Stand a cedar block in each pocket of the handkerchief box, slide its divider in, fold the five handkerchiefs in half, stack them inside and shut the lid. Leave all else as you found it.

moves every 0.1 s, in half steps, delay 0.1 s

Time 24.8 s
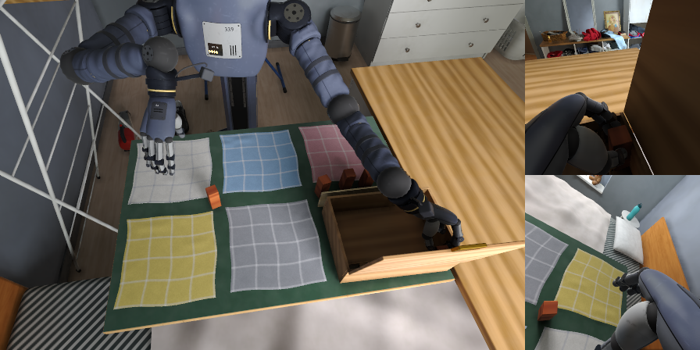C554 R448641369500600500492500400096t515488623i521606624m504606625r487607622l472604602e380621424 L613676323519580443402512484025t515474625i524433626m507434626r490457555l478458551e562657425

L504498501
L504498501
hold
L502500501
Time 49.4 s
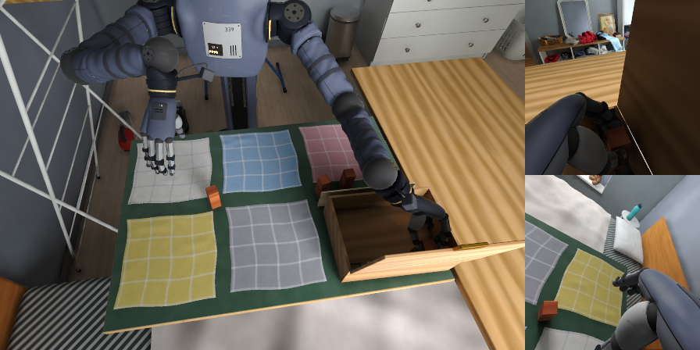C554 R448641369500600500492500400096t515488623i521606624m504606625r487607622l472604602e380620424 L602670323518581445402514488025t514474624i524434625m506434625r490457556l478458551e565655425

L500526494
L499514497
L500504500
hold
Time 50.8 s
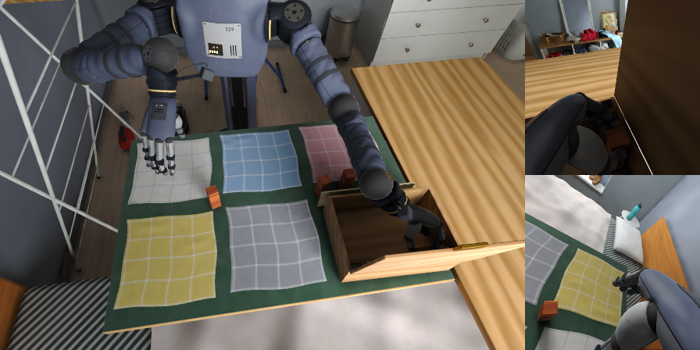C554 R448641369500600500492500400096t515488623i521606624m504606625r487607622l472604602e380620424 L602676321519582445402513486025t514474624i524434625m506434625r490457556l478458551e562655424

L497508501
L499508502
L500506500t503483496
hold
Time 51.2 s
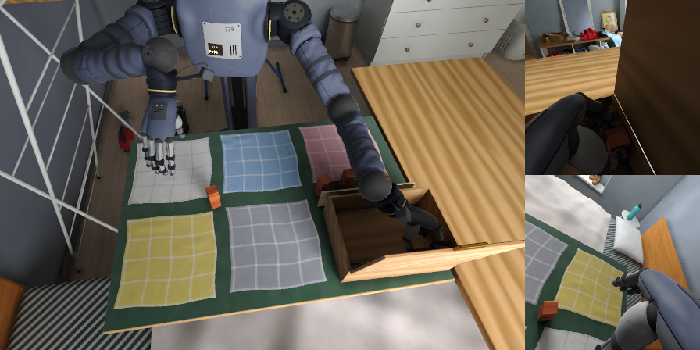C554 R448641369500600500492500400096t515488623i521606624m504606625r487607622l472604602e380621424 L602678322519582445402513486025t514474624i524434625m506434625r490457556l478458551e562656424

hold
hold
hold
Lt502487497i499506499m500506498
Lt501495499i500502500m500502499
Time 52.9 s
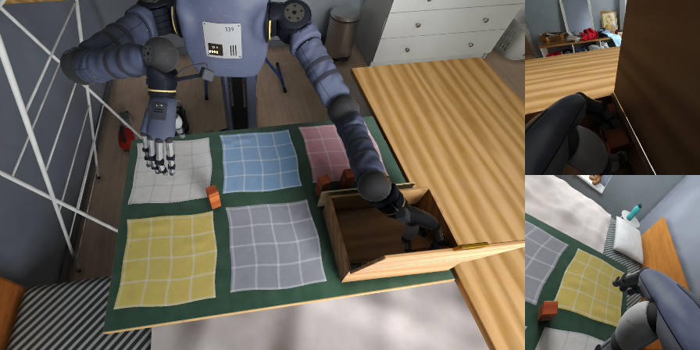C554 R448641369500600500492500400096t515488623i521606624m504606625r487607622l472604602e380621424 L601678321519582445402513486034t515478625i524430625m507430625r490457556l478458551e562656424

L501482503
L499478502m500499500r500501501l500501501e508490501
L499476502t500503500i500496500m500496500r500501502
L500468506i500495500m500496500r500501505l500501504
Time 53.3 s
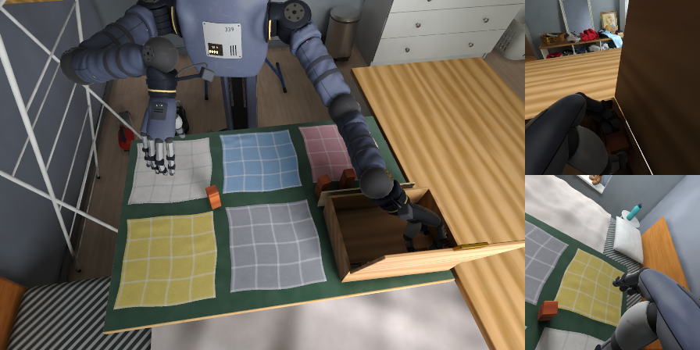C554 R448641369500600500492500400096t515488623i521606624m504606625r487607622l472604602e380621424 L602674322519582445402513486035t515479625i524430625m507429625r490457556l478458551e563655424

L498464512r500501504l501503505
L498464516i499498500r500501507l501502506
L500470517l501501504
L500482511r500501505l500499503
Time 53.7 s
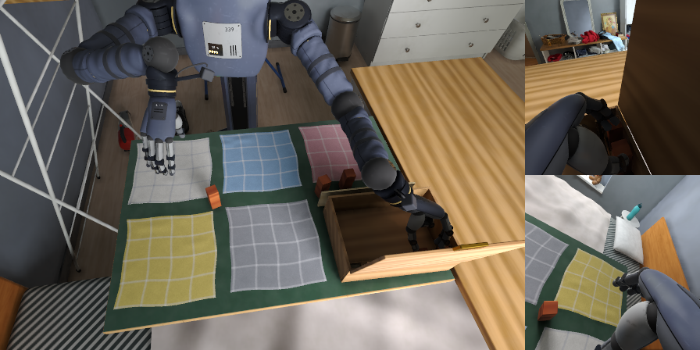C554 R448641369500600500492500400096t515488623i521606624m504606625r487607622l472604602e380621424 L601667324519581445402513486042t515482625i524425625m507425625r490459561l478461556e565654425

L499494504r500500502l500500502
hold
hold
L497496509500508500500
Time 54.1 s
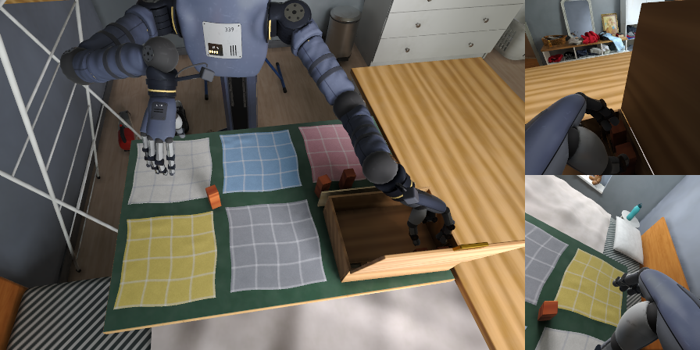C554 R448641369500600500492500400096t515488623i521606624m504606625r487607622l472604602e380621424 L601665325519582445402513486042t515482625i523425625m507425625r490460566l478461559e566654426

L491494520500516500500
L489494530500522500500
L486492533499528502500
L483492536499532502500
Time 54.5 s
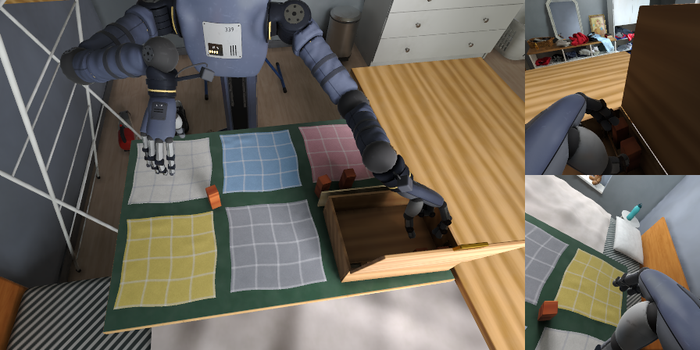C554 R448641369500600500492500400096t515488623i521606624m504606625r487607622l472604602e380621424 L599664330512581443401513499042t515482625i523425625m507425625r490460566l478461559e571657431

L482490540500534500500e553512559
L479490541500534500500e553506561
L478488543500536500500e552500563
L478490545500538500500
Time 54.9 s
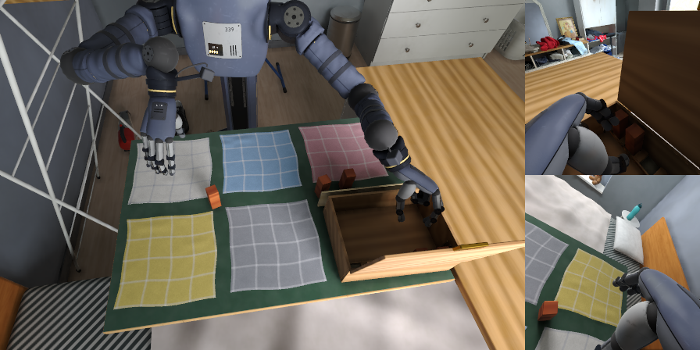C554 R448641369500600500492500400096t515488623i521606624m504606625r487607622l472604602e380621424 L594662338497581442404513523042t515482625i523425625m507425625r490460566l478461559e582660443

L480490546499538502500
L478492545499538502500
L478492545500538500500
L478494543500536500500
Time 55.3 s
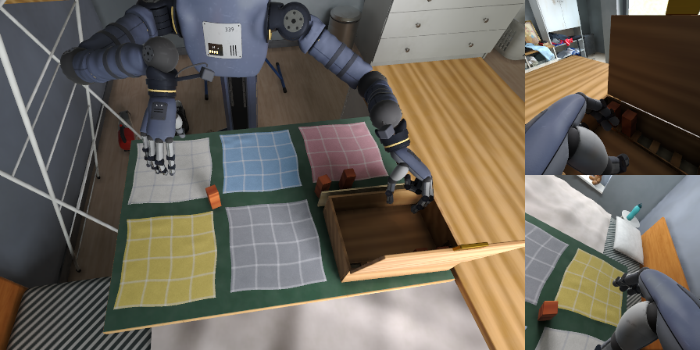C554 R448641369500600500492500400096t515488623i521606624m504606625r487607622l472604602e380621424 L589660348481581445414513549042t515482625i523425625m507425625r490460566l478461559e592659457

L479496541500532500500
L479500541499532502500
L479502541501532503500
L478504545500534500500
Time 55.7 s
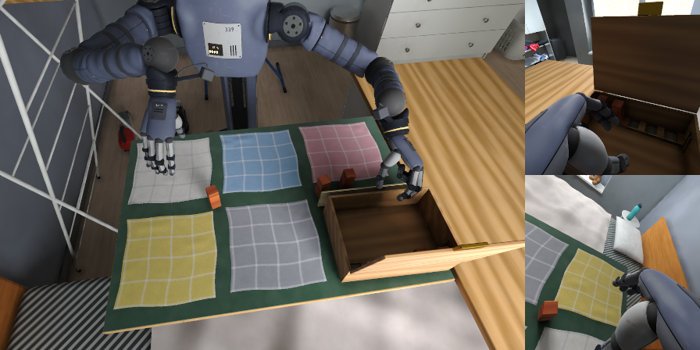C554 R448641369500600500492500400096t515488623i521606624m504606625r487607622l472604602e380621424 L583660357468581451428513568042t515482625i523425625m507425625r490460566l478461559e599654470

L475506546500534500500
L473510548500534500500
L474512548500534500500
L474514548500534500500
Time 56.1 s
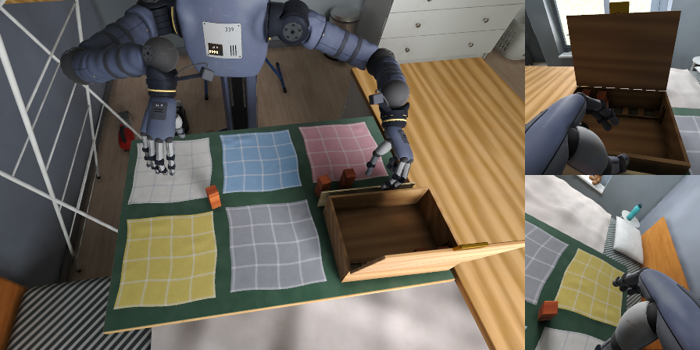C554 R448641369500600500492500400096t515488623i521606624m504606625r487607622l472604602e380621424 L577661367457581460447514584042t515482625i523425625m507425625r490460566l478461559e601653480

L474514548500534500500
L476516544500530500500
L478518539502528501500
L480520533502524501500
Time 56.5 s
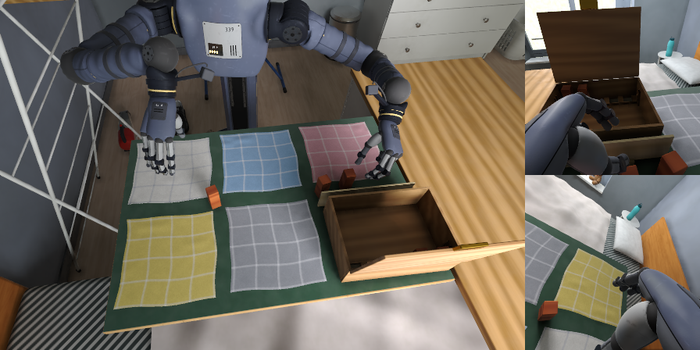C554 R448641369500600500492500400096t515488623i521606624m504606625r487607622l472604602e380621424 L572665377449581470468514594042t515482625i523425625m507425625r490460566l478461559e599660488

L484520528500520500500
L489520519500514500500
L492520512500508500500
L496526505
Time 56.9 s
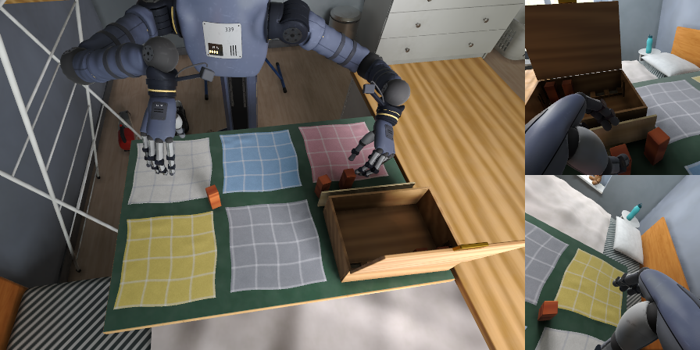C554 R448641369500600500492500400096t515488623i521606624m504606625r487607622l472604602e380621424 L569669382446581477480514597042t515482625i523425625m507425625r490460566l478461559e597664491

L497530501
L500534500
L499538502
L500536500
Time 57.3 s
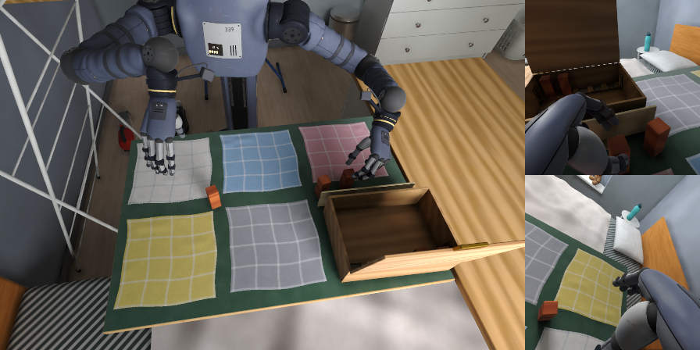C554 R448641369500600500492500400096t515488623i521606624m504606625r487607622l472604602e380621424 L568676383446581478481514597042t515482625i523425625m507425625r490460566l478461559e596666493

L500526500e497504508
L500514500
hold
hold
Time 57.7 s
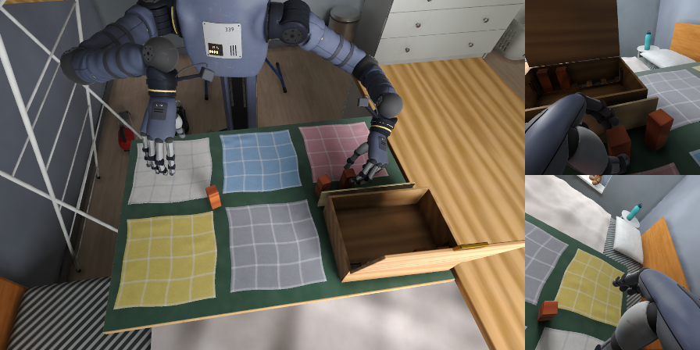C554 R448641369500600500492500400096t515488623i521606624m504606625r487607622l472604602e380621424 L568680383446581478481514597042t515482625i523425625m507425625r490460566l478461559e595668494

hold
Lt500494500i500504500m500505500
hold
Li500504500m500505500
Lt500495500i500504500m500505500
Lt500496500i500504500m500505500
